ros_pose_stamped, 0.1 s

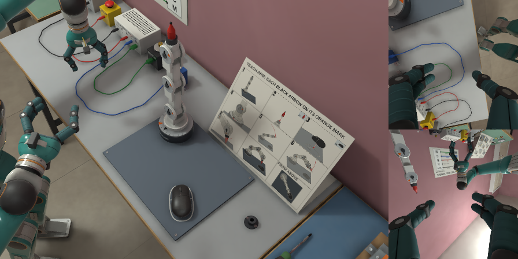R 412 -85 405, 9 99 4, -99 9 5, 70, tips 0 -44 145, 12 43 147, -12 43 147. L 385 250 233, -2 0 -100, -92 -38 2, 72, tips 0 45 145, 12 -44 147, -12 -44 146. Base. Camera 765 -681 1123, -2 61 -79, 100 4 0
right_pose: {position: {x: 0.4118, y: -0.0846, z: 0.4048}, orientation: {x: -0.452, y: 0.523, z: 0.499, w: 0.522}}
right_gripper: {position: 0.0702}
right_thumb: {thumb_x: 0.0000, thumb_y: -0.0442, thumb_z: 0.1453}
right_index: {index_x: 0.0115, index_y: 0.0431, index_z: 0.1465}
right_middle: {middle_x: -0.0115, middle_y: 0.0430, middle_z: 0.1467}
left_pose: {position: {x: 0.3845, y: 0.2496, z: 0.2331}, orientation: {x: 0.831, y: -0.556, z: -0.007, w: 0.006}}
left_gripper: {position: 0.0719}
left_thumb: {thumb_x: 0.0000, thumb_y: 0.0452, thumb_z: 0.1455}
left_index: {index_x: 0.0115, index_y: -0.0439, index_z: 0.1467}
left_middle: {middle_x: -0.0115, middle_y: -0.0437, middle_z: 0.1464}
base: {forward: 0.0000, left: 0.0000, turn_left: 0.000}

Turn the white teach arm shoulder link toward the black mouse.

right_pose: {position: {x: 0.4366, y: -0.0587, z: 0.3727}, orientation: {x: -0.422, y: 0.534, z: 0.476, w: 0.557}}
right_gripper: {position: 0.0697}
right_thumb: {thumb_x: 0.0000, thumb_y: -0.0439, thumb_z: 0.1453}
right_index: {index_x: 0.0115, index_y: 0.0432, index_z: 0.1465}
right_middle: {middle_x: -0.0115, middle_y: 0.0434, middle_z: 0.1464}
left_gripper: {position: 0.0721}
left_thumb: {thumb_x: 0.0000, thumb_y: 0.0454, thumb_z: 0.1455}
left_index: {index_x: 0.0115, index_y: -0.0442, index_z: 0.1467}
left_middle: {middle_x: -0.0115, middle_y: -0.0433, middle_z: 0.1464}
